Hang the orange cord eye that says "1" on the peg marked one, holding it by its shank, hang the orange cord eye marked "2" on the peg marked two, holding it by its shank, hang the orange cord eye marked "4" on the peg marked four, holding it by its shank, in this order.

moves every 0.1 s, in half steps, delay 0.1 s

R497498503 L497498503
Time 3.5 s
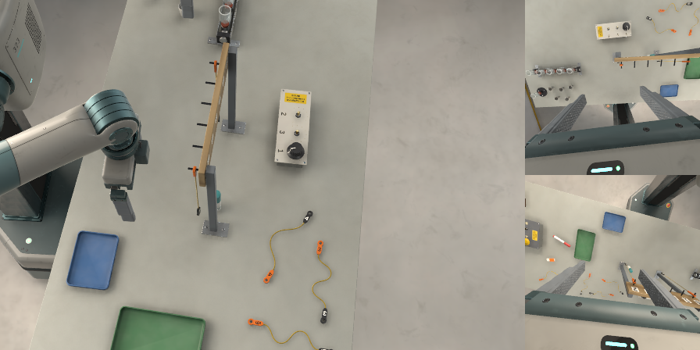C565 R451792378500600500505500600128e373735344 L475779489500600500496500400128e435727563

R497494503 L497496503
R497486503e504488501 L497488503e503492497
R498474502e504476501 L498476502e503480497
R498462502e506462501 L498462502e503464497
R497450503e506452501 L497450503e503454497
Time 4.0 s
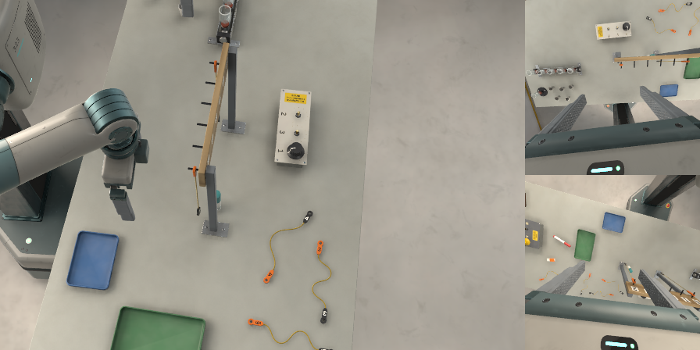C565 R451790378500600501505499600128e373733344 L475777489500600500496500400128e435725563

R497440503e505444503 L497440503e503448495
R497432503e505440505 L497432503e501444496
R498430502e505440505 L497432503e501444496
R499436504e505442503 L497436503e501446496
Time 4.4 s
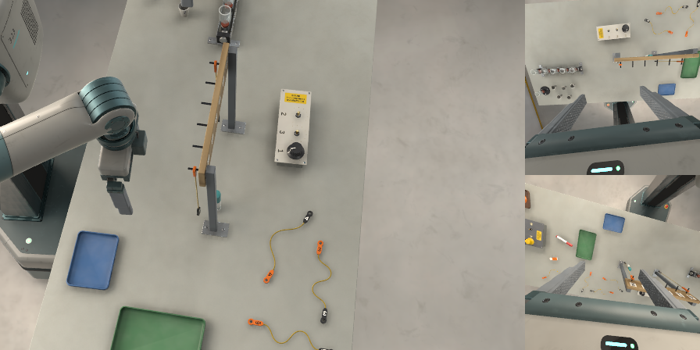C565 R451781378500600501505499600128e373725344 L475768489500600500496500400128e435717563

R499444504e504446501 L498444502e503448497
R497446503e504446501 L498446502e503448497
R497444503e504446501 L498446502e503448497
R497444503e504446501 L497446503e504448499
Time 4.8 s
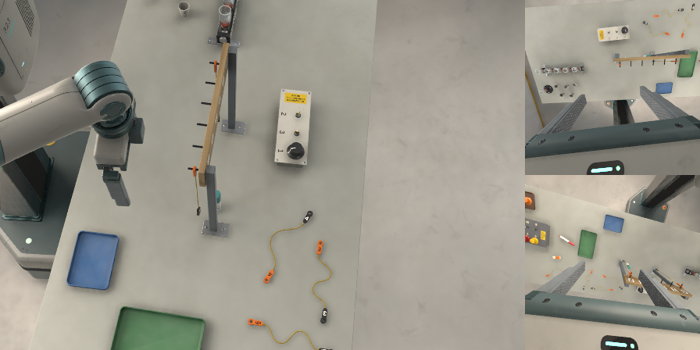C565 R451771378500600501505499600128e373715344 L475758489500600500496500400128e435708563

R497444503e504444501 L497444503e504448499
R497442503e504444501 L497442505e504446499
R497442503e504444501 L497442505e503446497
R498442502e504444501 L497442503e503448497
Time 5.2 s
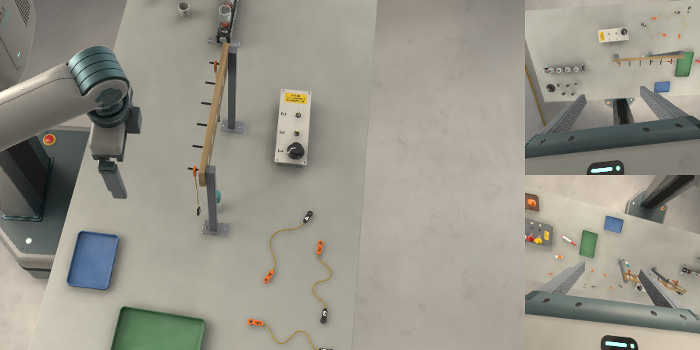C565 R451762378500600501505499600128e373706344 L475749489500600500496500400128e435699563

R498442502e504444501 L497444503e503448497
R498444502e506444501 L498446502e503448497
R497444503e506444501 L498446502e503448497
R497444503e504444501 L497444503e503448497
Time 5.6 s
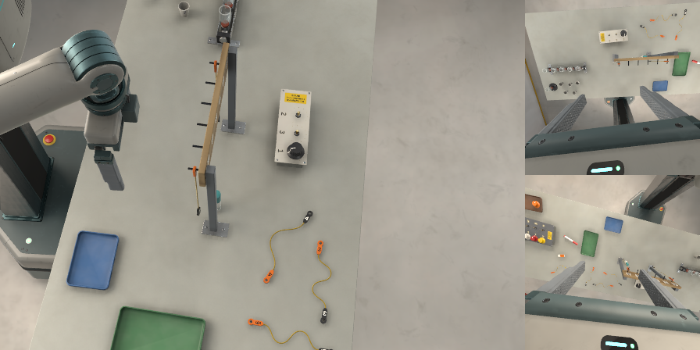C565 R451753378500600501505499600128e373697344 L475740489500600500496500400128e435689563

R497442503e504444501 L497444503e503448497
R497442505e504444501 L497444503e503448497
R497446505e506446501 L497448503e504448499
R497456503e505450497 L497456505e504450501
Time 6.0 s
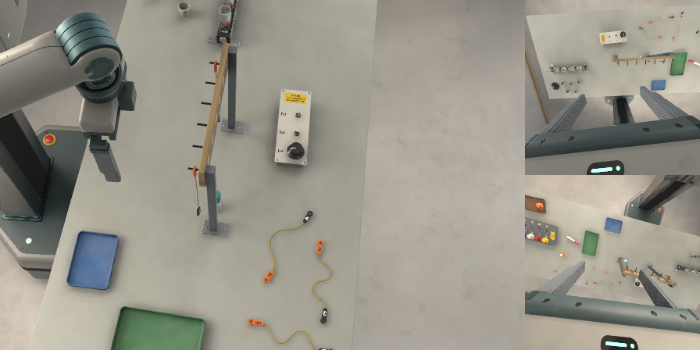C565 R451744377500600501505499600128e373688344 L475731489500600500496500400128e435680563

R497470503e505464497 L497468505e504464501
hold
hold
R498494502
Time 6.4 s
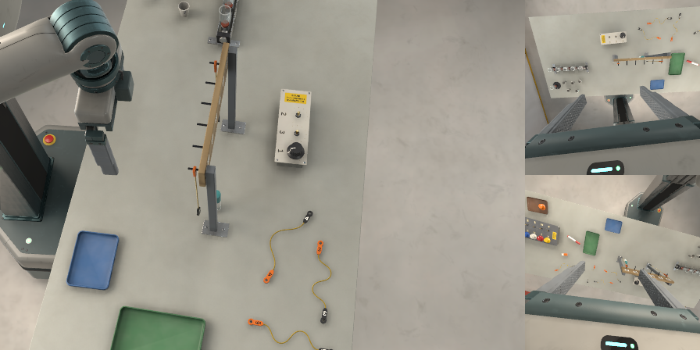C565 R451738378500600500505500600128e373681344 L475725489500600500496500400128e435673563

hold
hold
hold
B500499501
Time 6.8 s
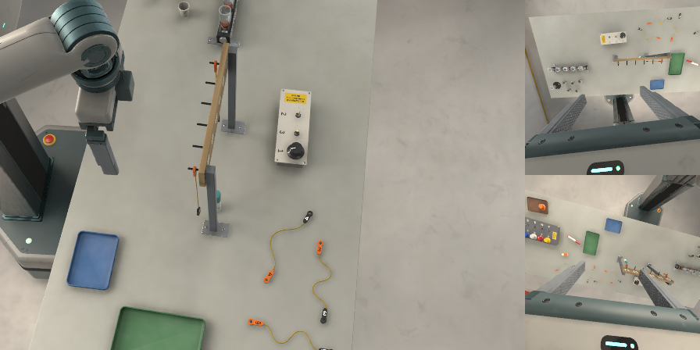C565 R451738377500600501505499600128e373681344 L475725489500600500496500400128e435673563

L497498503 B504492511
B510480528
B516468545
B519462553
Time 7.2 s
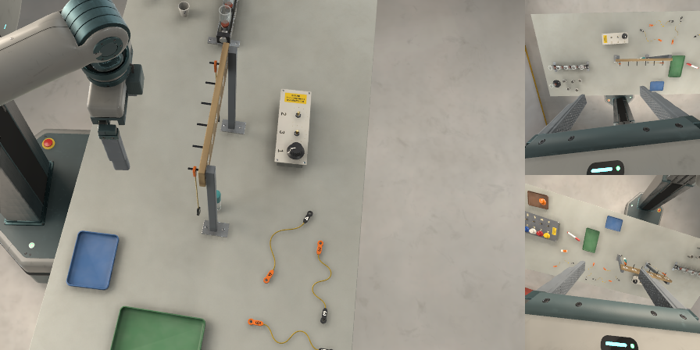C565 R457737380500600500499500600128e380681342 L476724492500600500501500400128e434673563

B518463550
B513473537
B506487518
hold
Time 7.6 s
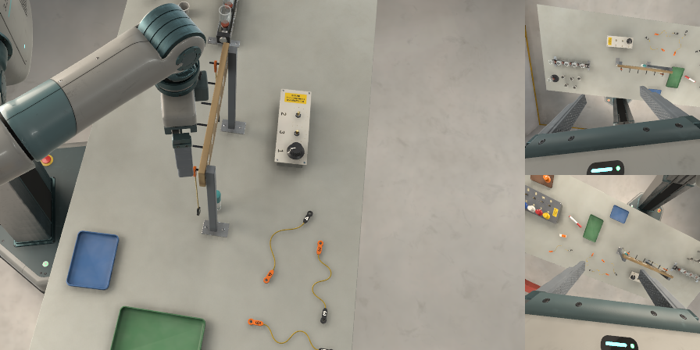C565 R480739377499600501487499599128e406681333 L484726491499600501513501401128e430673560

hold
hold
hold
hold
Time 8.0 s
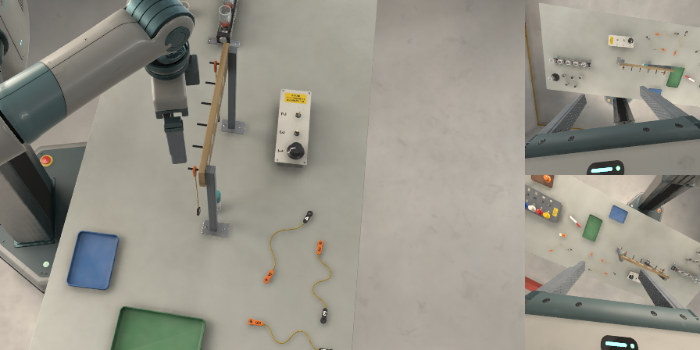C565 R475737382501600500487500599128e406680334 L479724496501600499514499401128e428673561

hold
hold
hold
hold
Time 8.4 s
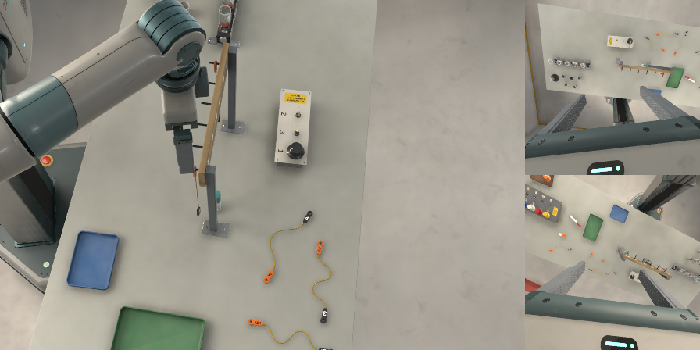C565 R479739379499600501487499599128e407681333 L483725493499600500513500401128e429673559

hold
hold
hold
R509522512509518496460 L502500498
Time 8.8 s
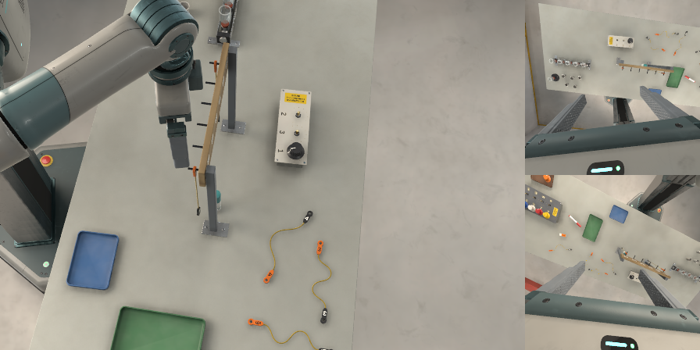C565 R477737381500600500487500599128e407681333 L481725495500600500513500401128e429673560

R513544532518536490460
R517564550528554486460
R520570555533562484460
R523572556538568486460
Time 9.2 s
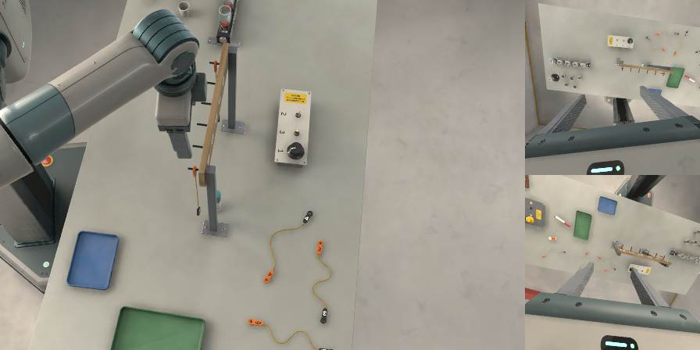C565 R480745385506599510507490599073e406683331 L481725494500600500513500401128e429673560

R528572553540568487476
R529570549543568491500
R531568547545568492500
R530568545548566494500
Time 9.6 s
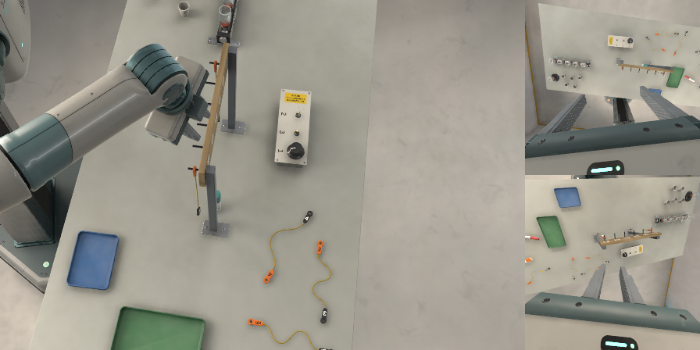C565 R485757393520594527542467585034e404690325 L481725494500600500513500401128e429673560

R528566543550564495500e490552465
R525564542554560496500e490556465
R525562538557558498500
R524564534561554497500
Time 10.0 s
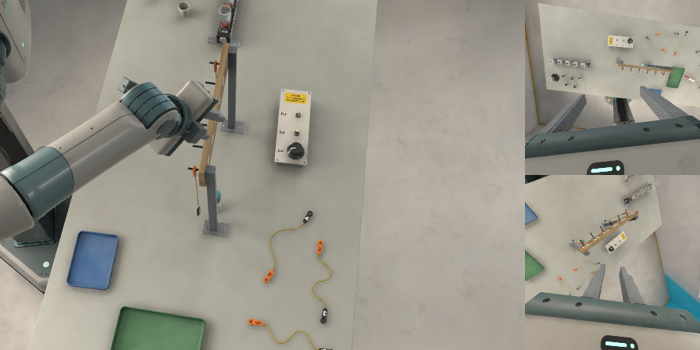C565 R490769400534584543567446552034e402699319 L481725494500600500513500401128e429673560

R519568531565548498500
R513572530569542495500
R502574530572534494500e492582465
R486580532574524492500
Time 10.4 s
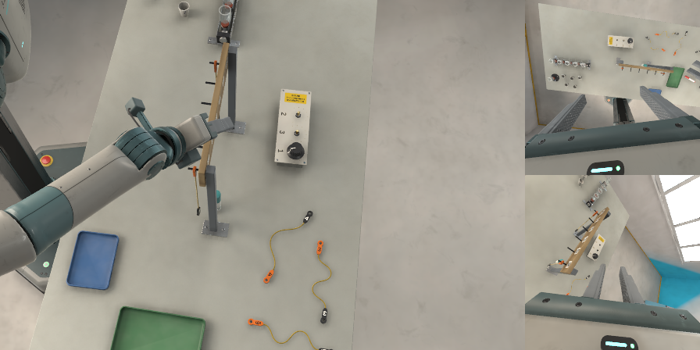C565 R494781405549564559575434509034e400711312 L481725494500600500513500401128e429673560

R470582531577518487500e494628462
R450586533578512481500
R435584533576512475500
R421578534574514474500
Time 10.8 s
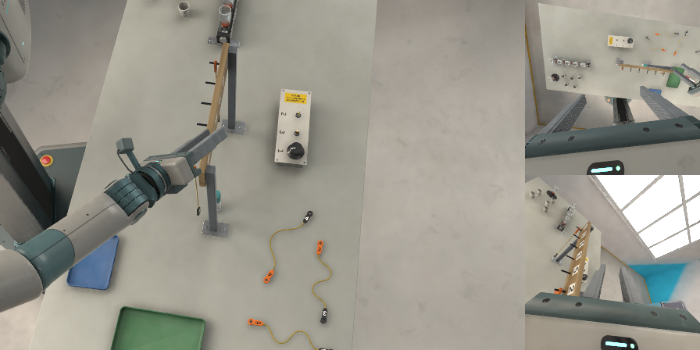C565 R491793409559535573570433476034e398730306 L481725494500600500513500401128e429673560

R419570530572522474500
R423558521569532479500
R431552511564542484500
R440550499560550493500
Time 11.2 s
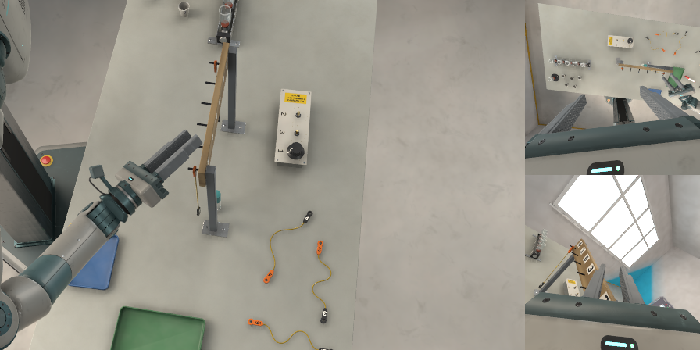C565 R477807414571490570553443438034e398761304 L481725494500600500513500401128e429673560

R450554488555556500500
R457562481551560509500
R458572476547562518500
R458582474542562526500
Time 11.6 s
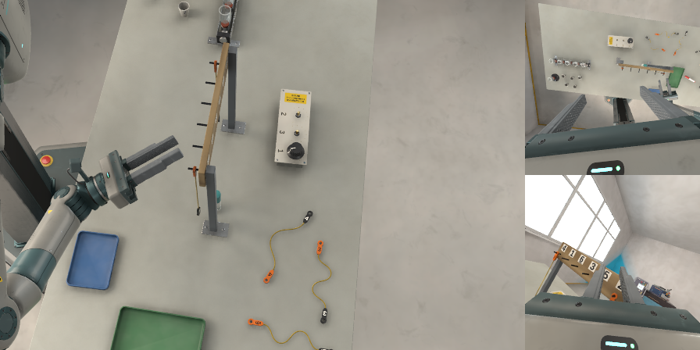C565 R469817412589473538529468410034e388795311 L481725494500600500513500401128e429673560

R458590476540562532500
R459596480535558539500
R464596487532554542500
R490574490524538534500
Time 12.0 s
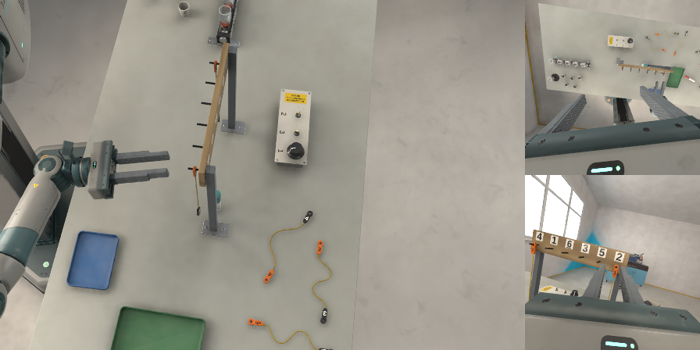C565 R462832408599487500499492400034e372820327 L481725494500600500513500401128e429673560

R515546493515524521500
R523520495
hold
hold
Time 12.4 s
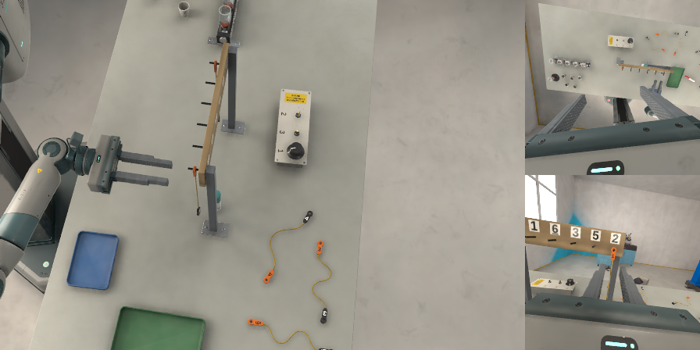C565 R464840407599500485485500401034e367831338 L481725494500600500513500401128e429673560

hold
hold
hold
hold
